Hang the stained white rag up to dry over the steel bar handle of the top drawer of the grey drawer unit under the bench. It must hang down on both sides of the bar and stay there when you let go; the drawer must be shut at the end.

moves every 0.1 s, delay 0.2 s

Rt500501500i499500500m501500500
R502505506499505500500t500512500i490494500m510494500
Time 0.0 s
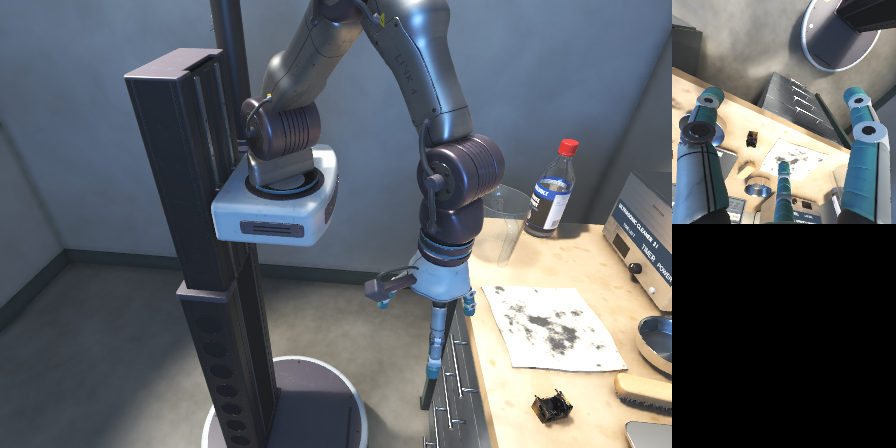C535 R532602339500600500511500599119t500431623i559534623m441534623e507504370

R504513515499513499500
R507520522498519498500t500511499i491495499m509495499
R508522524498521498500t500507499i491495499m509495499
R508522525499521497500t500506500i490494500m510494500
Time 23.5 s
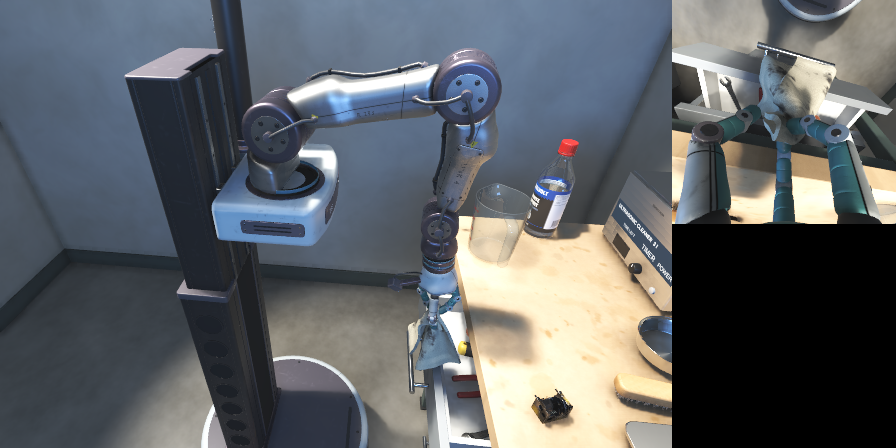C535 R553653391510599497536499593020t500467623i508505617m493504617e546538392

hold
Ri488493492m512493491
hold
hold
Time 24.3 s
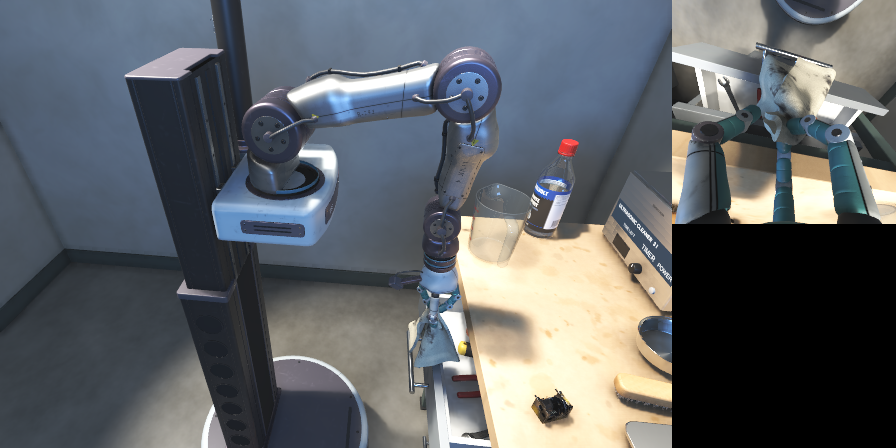C535 R553652391510599498536499593020t500467623i508505617m493504616e546538392

hold
hold
hold
hold
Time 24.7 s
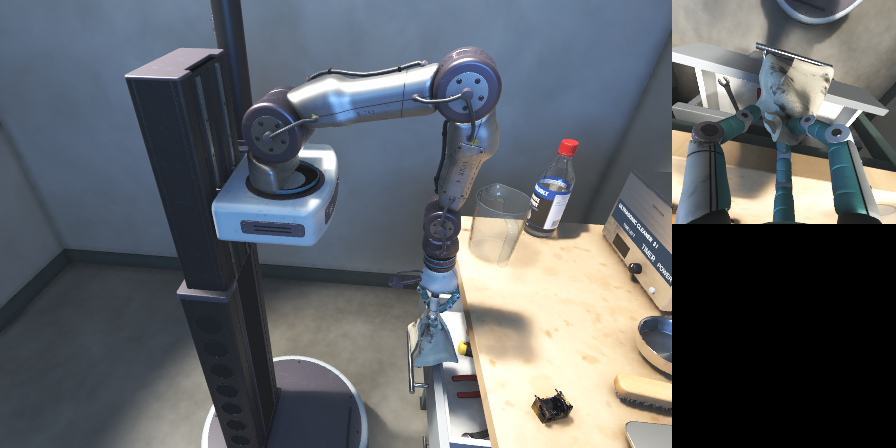C535 R553653391510599498536499593020t500467623i508505617m493504616e546538392

R500499497500507498500
R500499494501515497500
R499499492501519497500
R499499492502519497500
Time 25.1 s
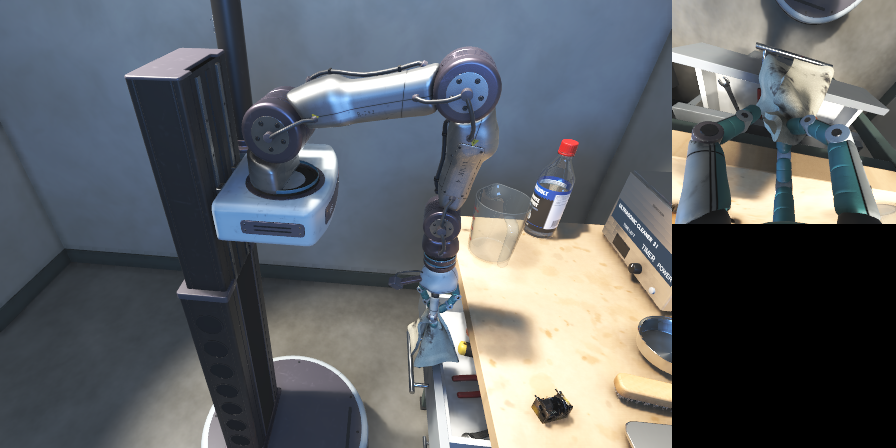C535 R553652391511599497541498591020t500467623i508505617m493504616e546538391

R500499492502519496500
R500499492502519496500
R500499492502519496500
R499499492502519496500
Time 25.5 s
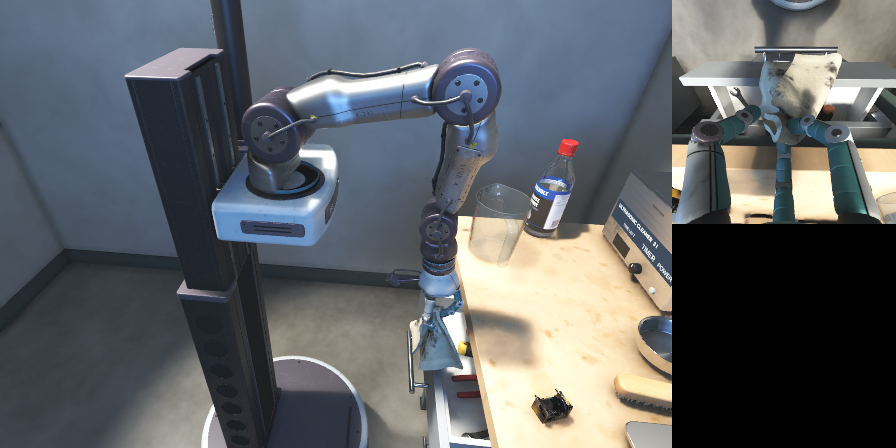C535 R553652388514599496561494579020t500467623i508505617m493504617e546538389

R499500492502519496500
R499500492502519496500
R500499492503519496500
R500499492502518496500
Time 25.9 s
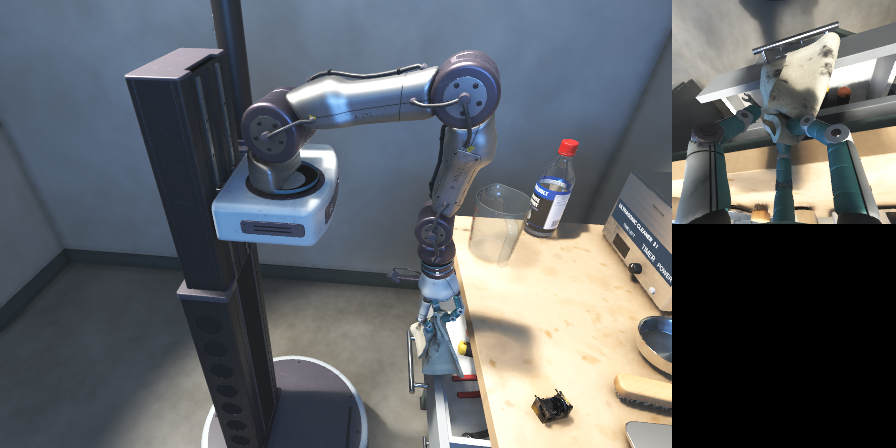C535 R554652385519598494581488557020t500467623i508505616m493504617e545539387

R500499495502512497500
R499500497
hold
hold
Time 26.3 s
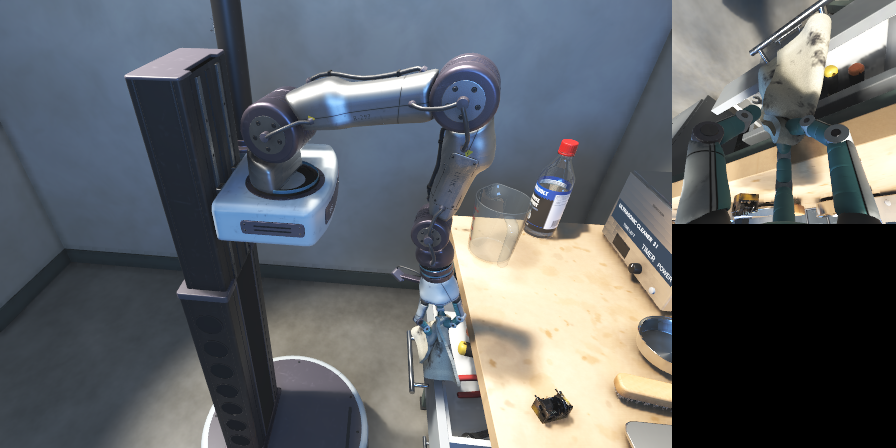C535 R554652383522597492590483540020t500467623i508504616m493504617e545539385

hold
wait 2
R496502494501507499500
R493505487502514499500
R492509485502517498500
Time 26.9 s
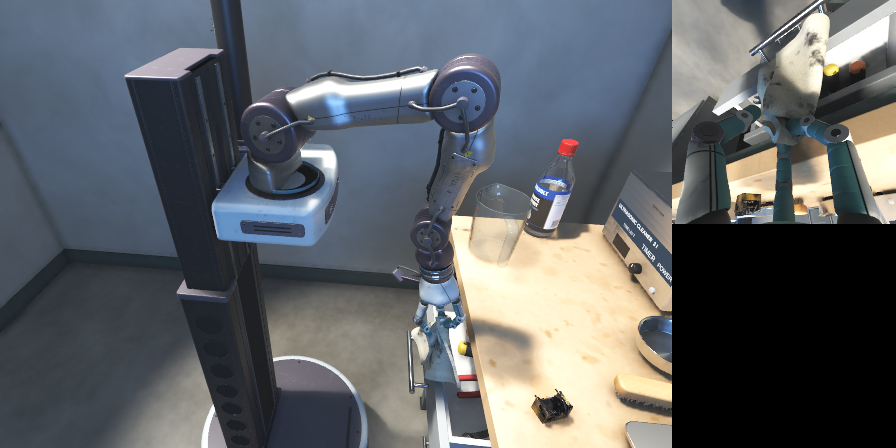C535 R554652382522597492591483539020t500467623i508504616m493504617e544539384

R493512488502515498500
R494516496502510499500i488493492
R496517502
R497518506
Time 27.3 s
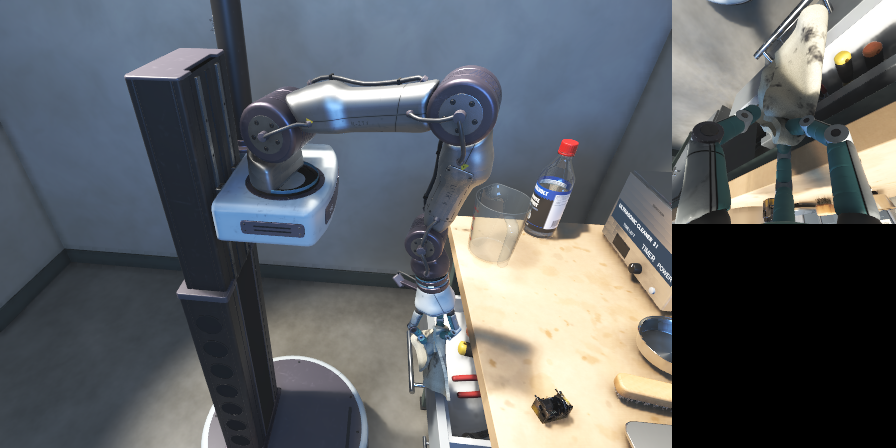C535 R551656378522597491596480518020t500467623i508504616m493504617e544544380

R498517507500500499500i488493491
R498511505
R499504502
hold
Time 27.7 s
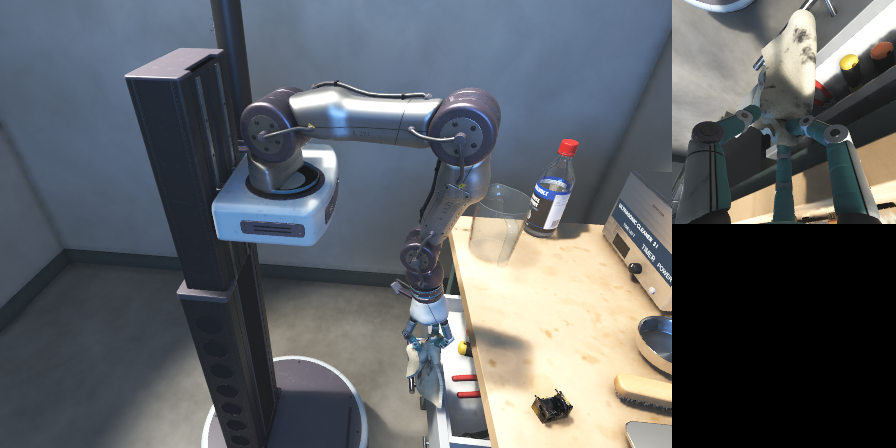C535 R550662379522597491597480516020t500467623i507504617m492504617e545550381

hold
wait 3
R503495499498495499500
R508489498496490498500
R510486497495487497500
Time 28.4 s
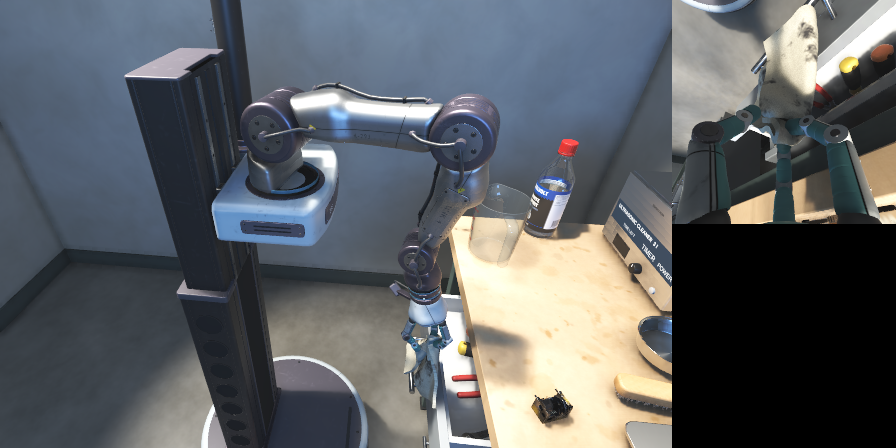C535 R550664380522597491596479516020t500467623i507504617m492504617e546551381

R510486497494486497500
R510486497494486497500
R509486497494487497500
R506491498
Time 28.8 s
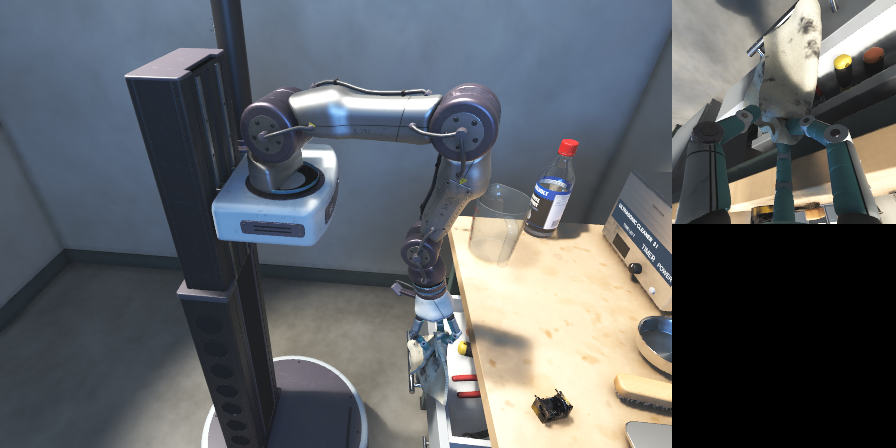C535 R554659379527596489592477533020t500467623i508504617m492504617e545547382

R502496499499497499500
hold
R499500500
hold
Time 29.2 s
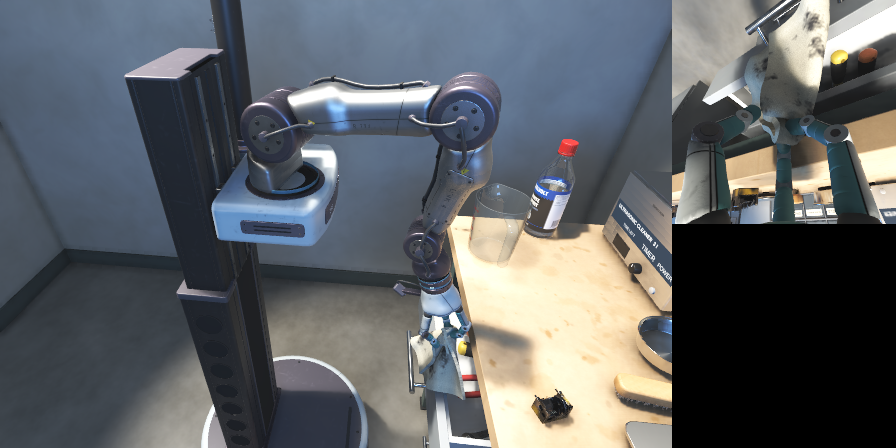C535 R557655379531594488586477545020t500467623i508504617m493504617e545544382

R498503498500501499500
R498507493500504498500
R497510490500506498500
R496512489500506498500
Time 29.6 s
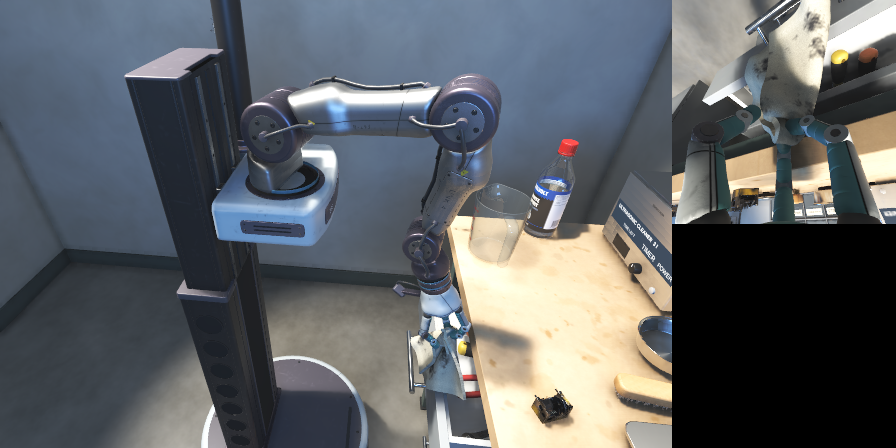C535 R557656378532594487587476544020t500467623i508504617m493504617e545545382

R496512489500506498500
R496512489500506498500
R497510491500505498500
R498505494
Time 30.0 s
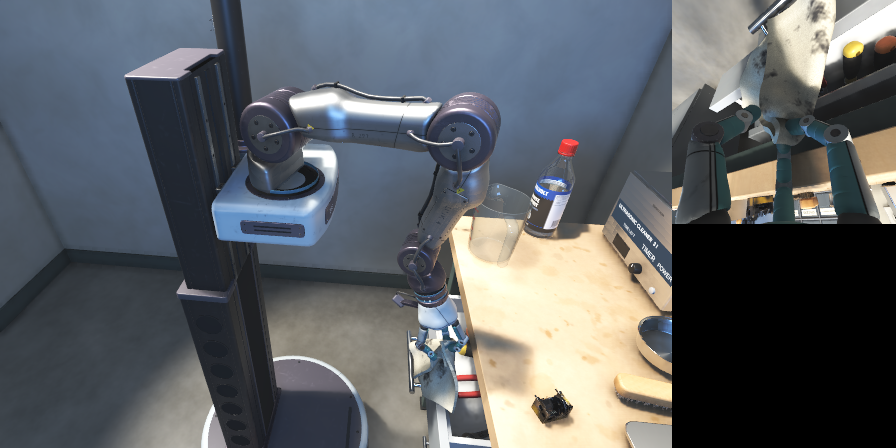C535 R556661374533593485589474536020t500467623i508504616m493504617e545550379

hold
hold
hold
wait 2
R494505501502505500500
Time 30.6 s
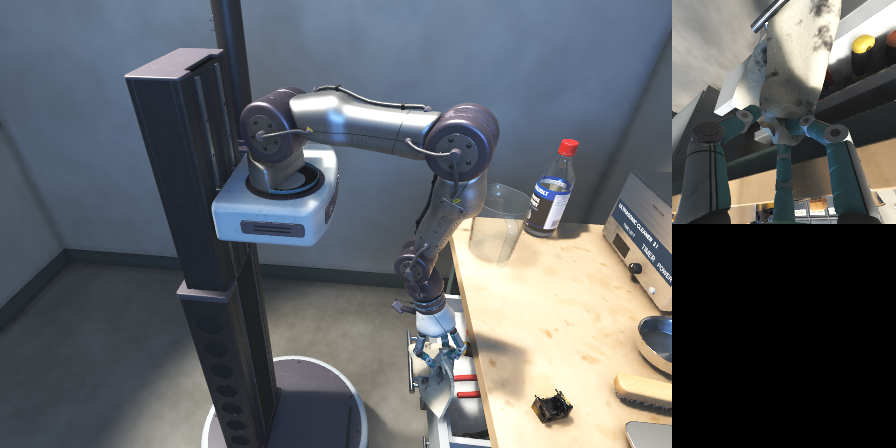C535 R555663372534593484590473533020t500467623i508504616m492504617e544553377

R489510501504510499500
R486512502504512499500
R487512502504511500500
R488512505504508501500
R490512508504505502500
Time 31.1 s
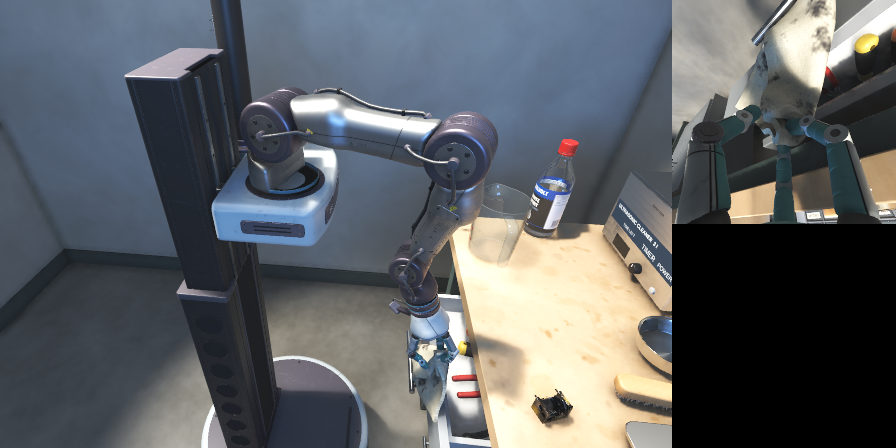C535 R551666373533593484593471521020t500467623i507504616m492504617e544558376

R493511512503501502500
R495510513502498503500
R497506509
hold
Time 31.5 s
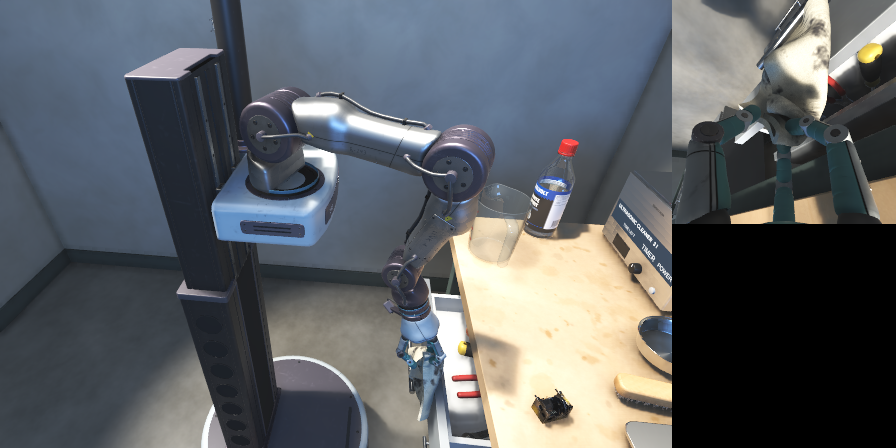C535 R548671376530594486595472514020t500467623i507504616m492504617e544561377

hold
hold
hold
hold
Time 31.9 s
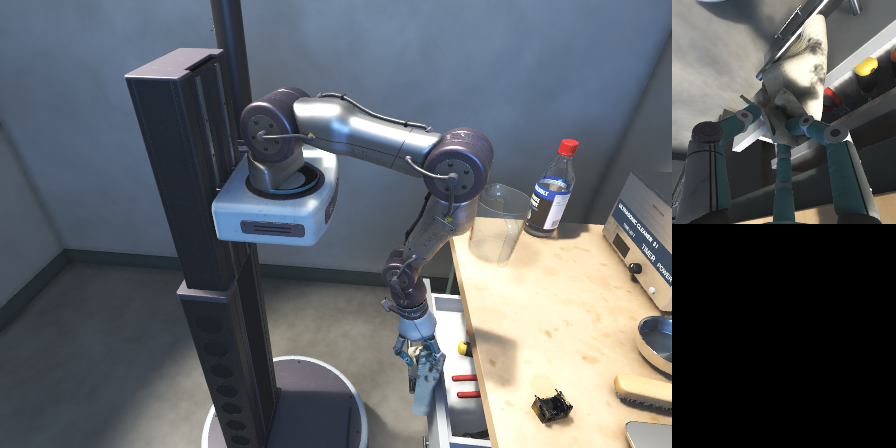C535 R547672378528595487595474515020t500467623i507504616m492504617e545563378

hold
hold
R501493506502499502500
R502486512503499504500
R503483516503498505500
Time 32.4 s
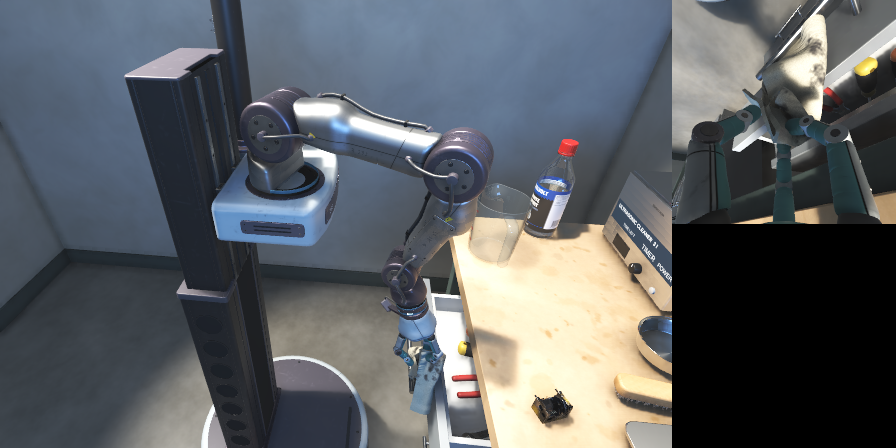C535 R547672378528595487595474516020t500467623i507504616m492504617e545563378

R503485517503497505500
R503489519503496505500
R503493522503496505500
R503498524503495505500
